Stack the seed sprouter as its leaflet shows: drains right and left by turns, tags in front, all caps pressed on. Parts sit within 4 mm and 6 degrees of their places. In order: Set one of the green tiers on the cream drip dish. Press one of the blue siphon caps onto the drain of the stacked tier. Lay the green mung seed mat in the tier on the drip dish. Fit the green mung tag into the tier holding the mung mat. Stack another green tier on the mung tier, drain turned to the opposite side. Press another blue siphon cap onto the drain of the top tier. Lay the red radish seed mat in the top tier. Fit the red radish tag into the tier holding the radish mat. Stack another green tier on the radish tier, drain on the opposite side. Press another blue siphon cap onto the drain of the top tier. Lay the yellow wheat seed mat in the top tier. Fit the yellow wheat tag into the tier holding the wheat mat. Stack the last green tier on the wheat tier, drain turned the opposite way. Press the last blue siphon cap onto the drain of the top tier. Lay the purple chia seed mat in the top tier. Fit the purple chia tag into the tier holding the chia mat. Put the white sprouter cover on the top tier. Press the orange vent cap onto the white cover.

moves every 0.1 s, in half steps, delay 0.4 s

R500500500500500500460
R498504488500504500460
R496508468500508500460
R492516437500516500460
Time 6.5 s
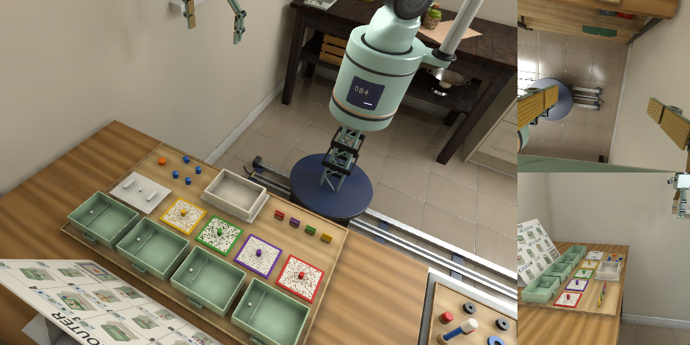C547 R471623527500600500412500547176e543446535

R489522411500522500469
R487528391500526500500
R483532379500530500500
R484532377498532501500
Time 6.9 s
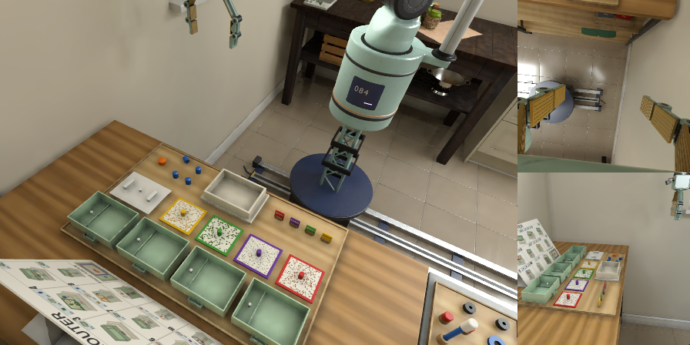C547 R470625522500600500414500551148e542446533

R483534375496530501500
R483532375497530503500
R483532373497532503500
R483532373496532501500
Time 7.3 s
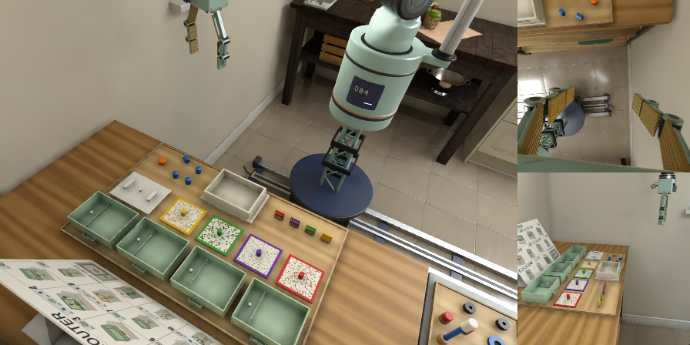C547 R468630502501600501424500566124e537452519

R483534375494530502500
R483534375494530502500
R483532375494532502500
R481532374496532501500
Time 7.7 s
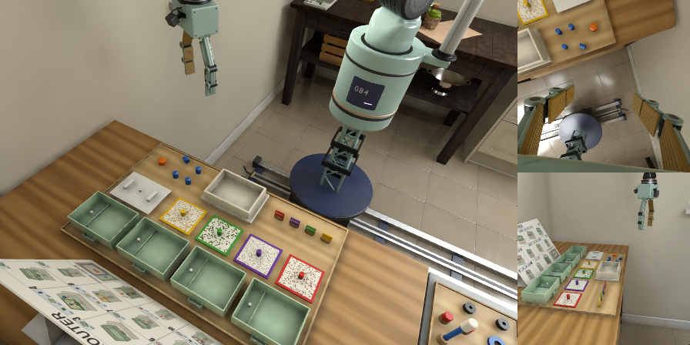C547 R464638472501600502445498583124e532460502

R481534374497530503500
R483534373495530504500
R483532375495532504500
R482532375494532502500
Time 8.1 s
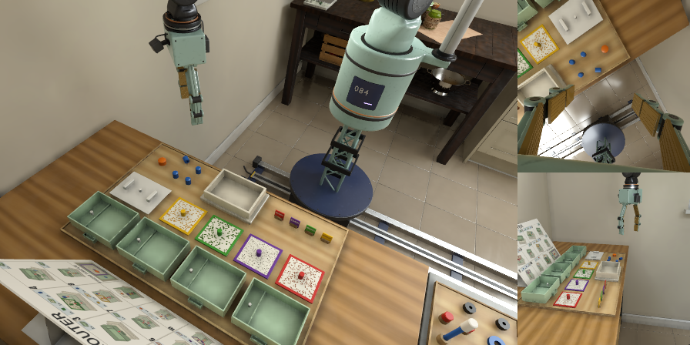C547 R460644445501600502466499594124e529471486

R481534374494530502500
R482534375495530504500
R482534375495530504500
R483534373495532504500
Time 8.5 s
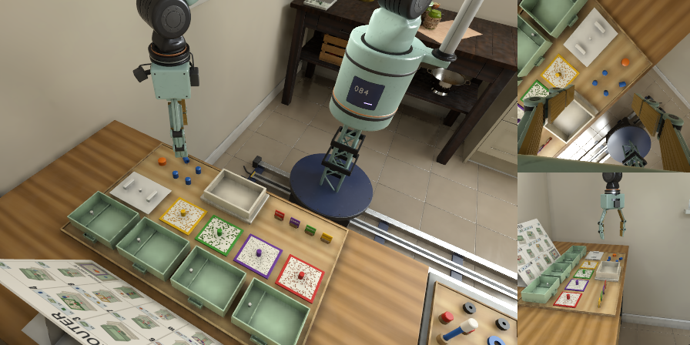C547 R457651419501600502489498599124e526484469

R481534374495532504500
R481532374495530504500
R481534374495530504500
R481536386495528504500
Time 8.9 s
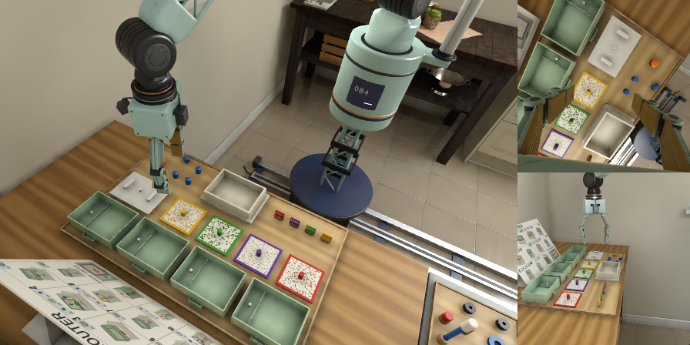C547 R454657396501600502509498600124e525501454

R485534404495526504500
R486536433494520502500
R490542463494514502500
R494534487
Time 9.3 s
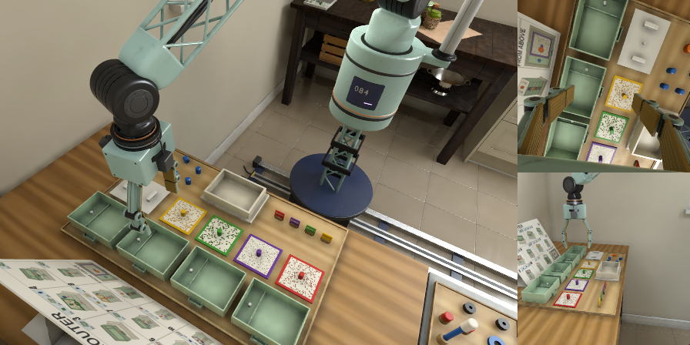C547 R450665366501600502534497594124e524523439

R497514499495502504500
R496500501
hold
R498502501
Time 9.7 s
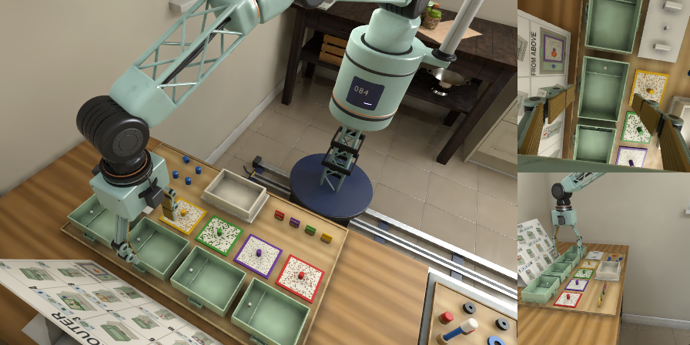C547 R448673354501600502547498588124e524544431

hold
R500502500
R498512501
R497522499
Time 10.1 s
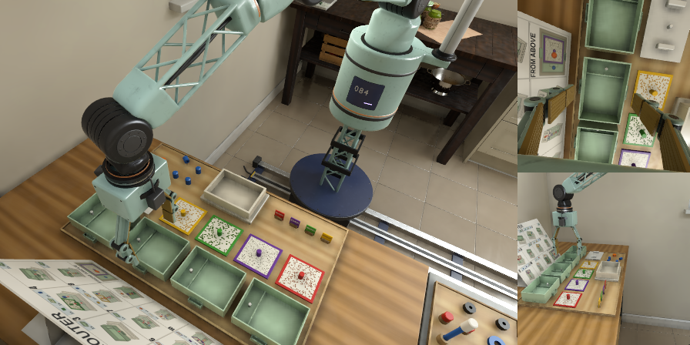C547 R448674354500600500547500588124e524543431

R497530499
R500532500
R500530500
R500524500
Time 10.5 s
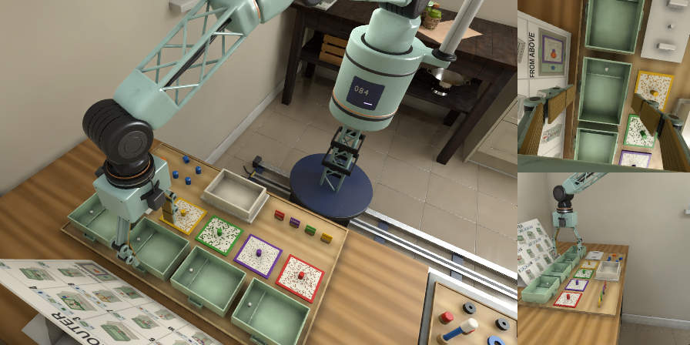C547 R448675354500600500547500588124e524543431

R500516500
hold
hold
R500500500500500500473
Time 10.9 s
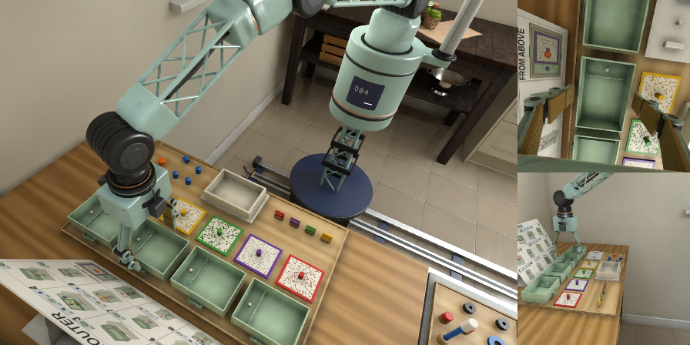C547 R448682354500600500547500588124e523548431

hold
hold
hold
hold
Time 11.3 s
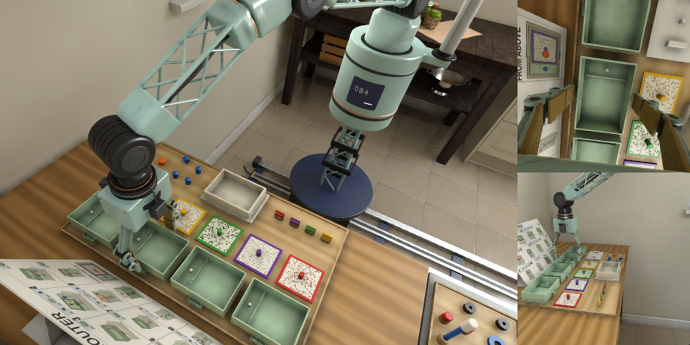C547 R448683354500600500547500588124e523549430

hold
hold
hold
hold
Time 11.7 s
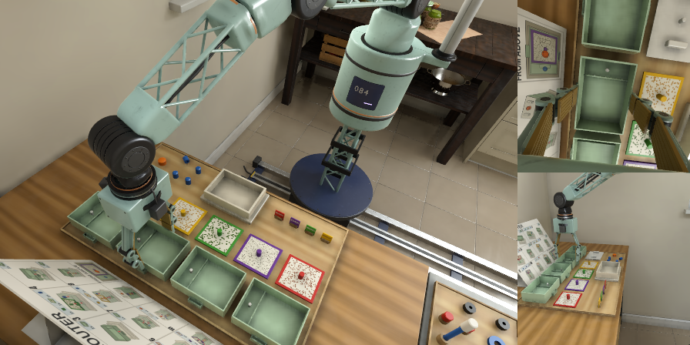C547 R448683354500600500547500588104e523549430

hold
hold
R500482500
R503462501
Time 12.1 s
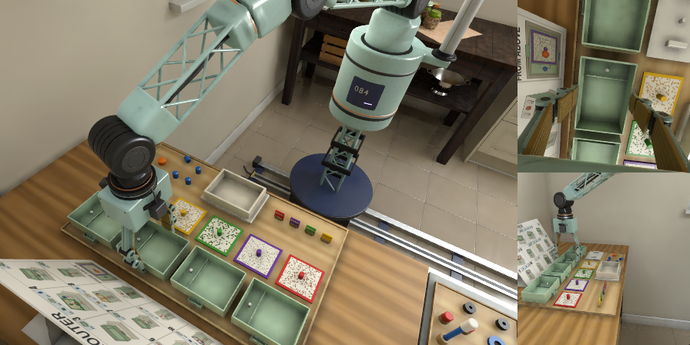C547 R448683354500600500547500588104e523549430

R512436511
R522424522
R541426541
R556444555
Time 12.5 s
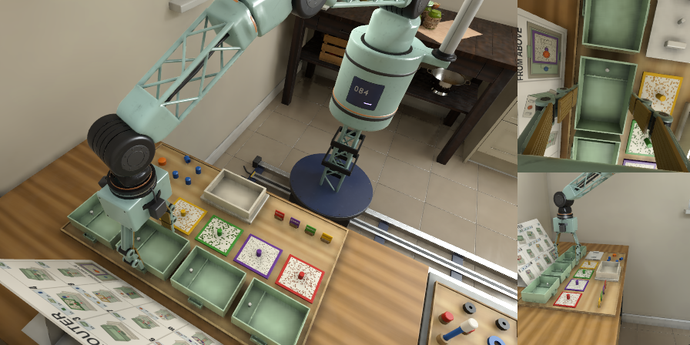C547 R448682354500600500547500588104e523548431

R572470569
R581484578
R585494583
R585494583
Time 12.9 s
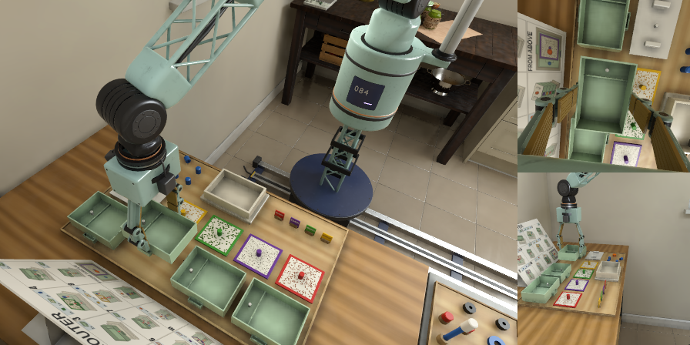C547 R454667360498600499547502588104e526529434

R584494582
R584496582
R582496580
R578496577
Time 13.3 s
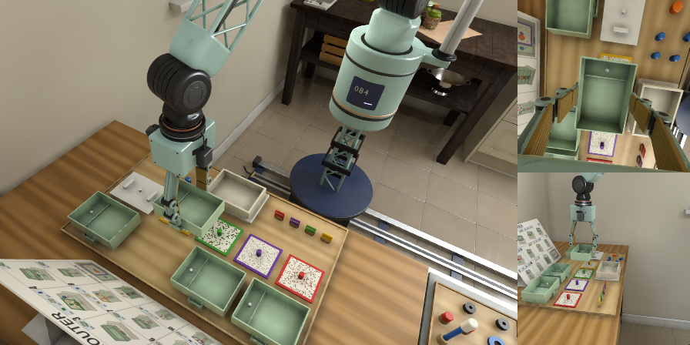C547 R471664376498600498547503588104e534504441

R565500563
R549510547
R528524528
R513532513
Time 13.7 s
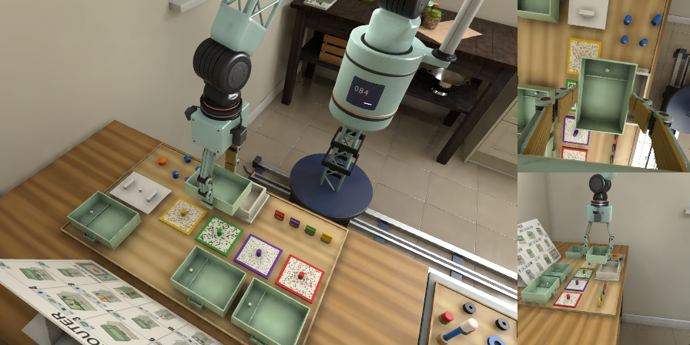C547 R489663393498600498547503588104e541488448

R501526502
hold
hold
hold
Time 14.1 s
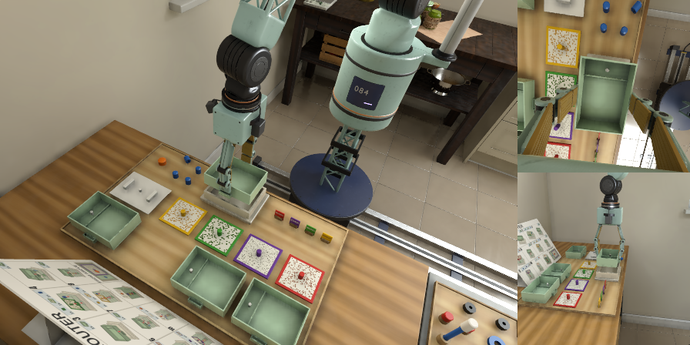C547 R498665402499600500547501588104e544482451

R500508500
R499516498
R499520498
R500518500
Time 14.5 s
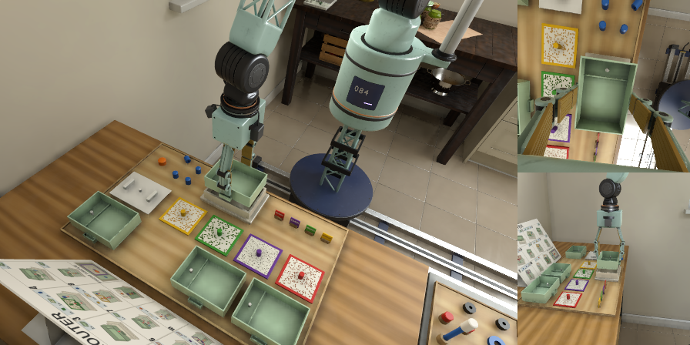C547 R498668402500600500547500588104e543485450

R500516500
R500514500
hold
hold
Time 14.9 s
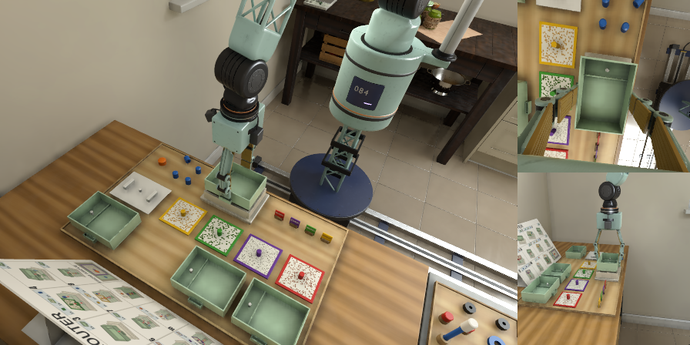C547 R498671402500600501547499588104e542487448

R500500500
hold
R500500500500500500514
hold
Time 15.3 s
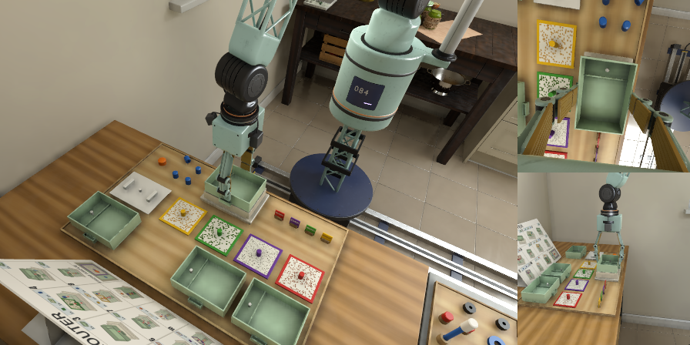C547 R498673402500600500547500588104e541489448

hold
hold
hold
hold
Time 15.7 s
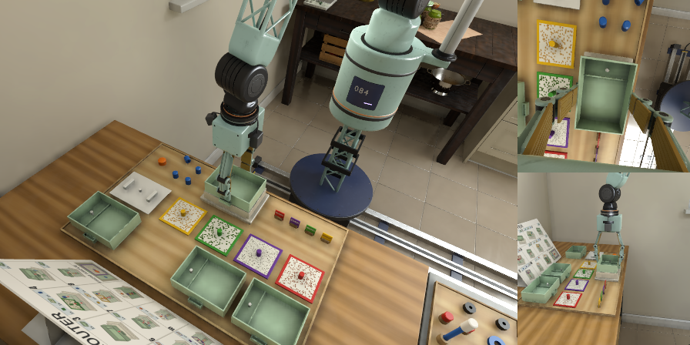C547 R498673402500600500547500588104e541489447

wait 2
R500484500
R498464501
R489446506
R472444510
R443458519
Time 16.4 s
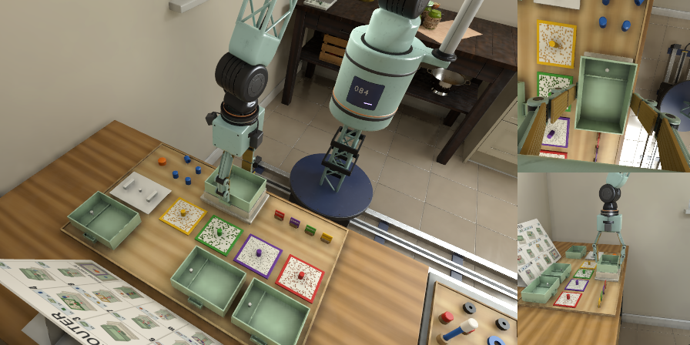C547 R498673402500600500547500588118e541489448

R419478529499500498460
R401496533499500498460
R393506538500500500460
R398526536
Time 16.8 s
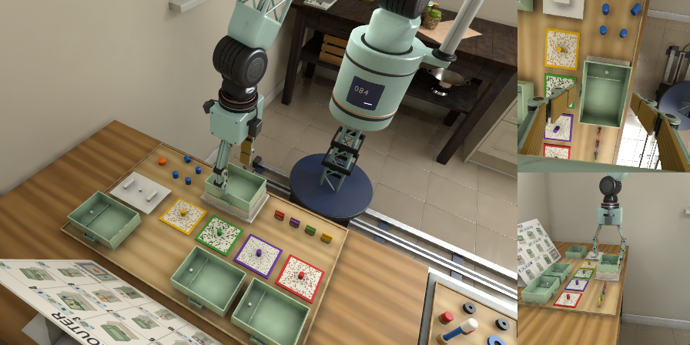C547 R495664403499600500547500588118e543482452

R408546533501500504460
R436568523501500504460
R460580511499500504460
R481572506499500504460
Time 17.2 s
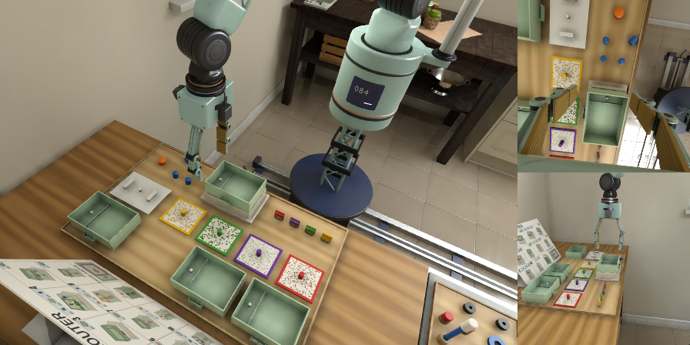C547 R476661410501600500547500588108e533486459

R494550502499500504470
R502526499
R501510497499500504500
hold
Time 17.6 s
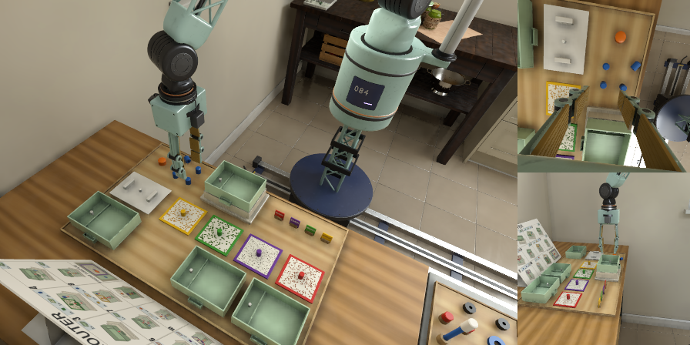C547 R461674415502600500547499588058e521499461

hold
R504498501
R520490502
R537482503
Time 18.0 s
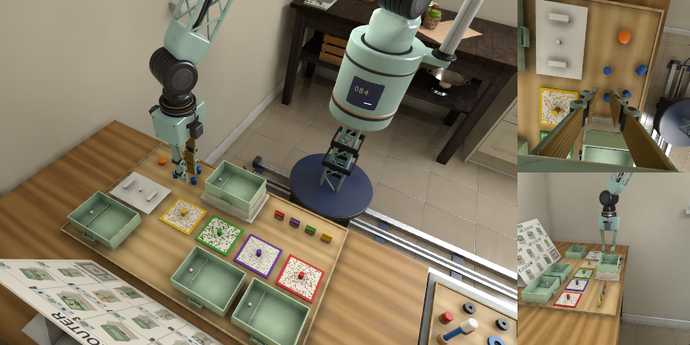C547 R460681415501600500547499588028e519504459

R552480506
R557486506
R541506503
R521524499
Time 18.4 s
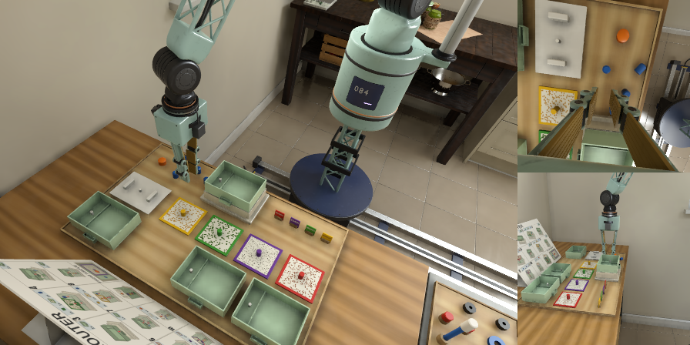C547 R462680416500600500547500588028e520502459

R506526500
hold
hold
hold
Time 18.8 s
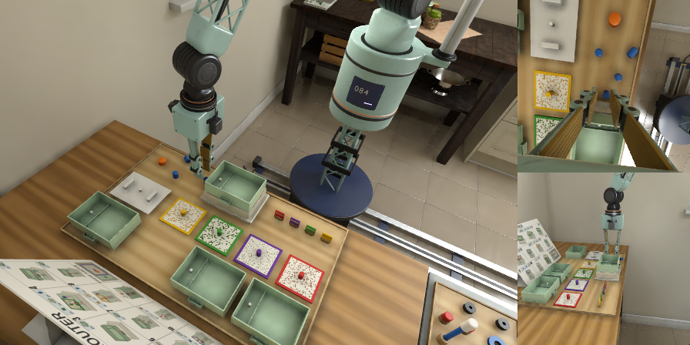C547 R472677416499600499547501588028e525496458

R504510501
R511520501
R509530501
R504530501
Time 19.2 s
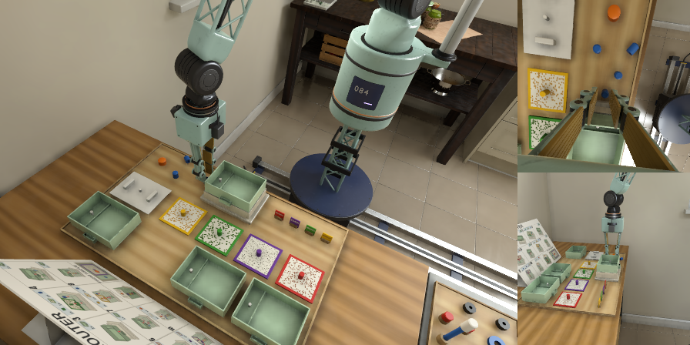C547 R473681416500600500547500588028e524498457

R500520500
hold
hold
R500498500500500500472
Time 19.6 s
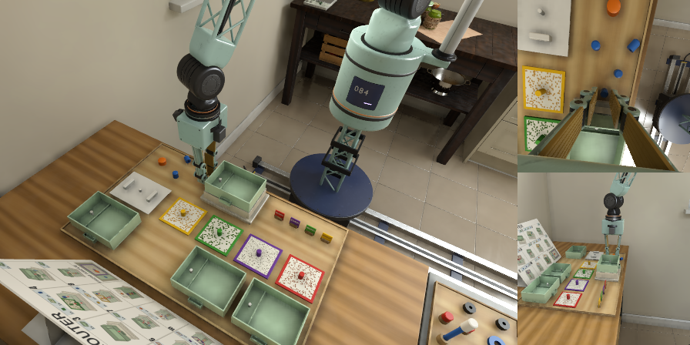C547 R475684417500600500547500588028e524500456

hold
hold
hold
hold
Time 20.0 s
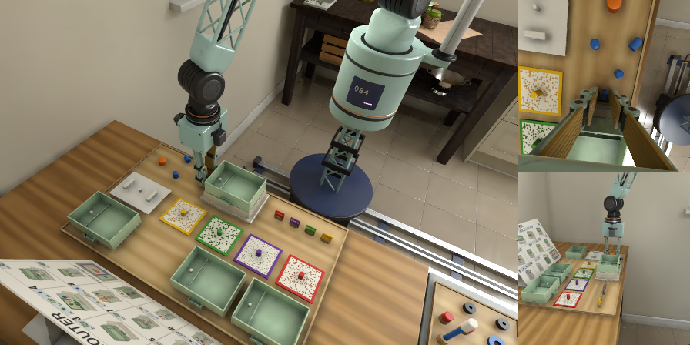C547 R475687417500600500547500588028e523502456

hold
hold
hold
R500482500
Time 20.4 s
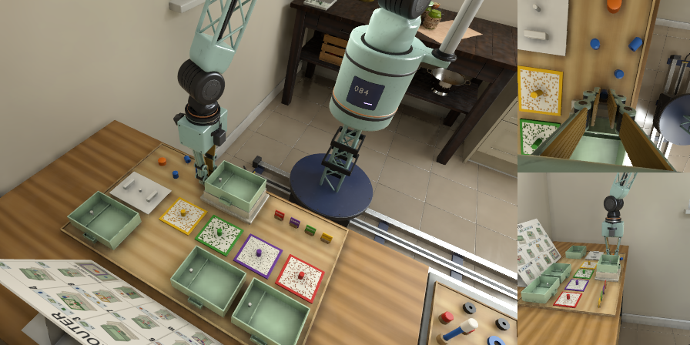C547 R475687416500600500547500588017e523502455

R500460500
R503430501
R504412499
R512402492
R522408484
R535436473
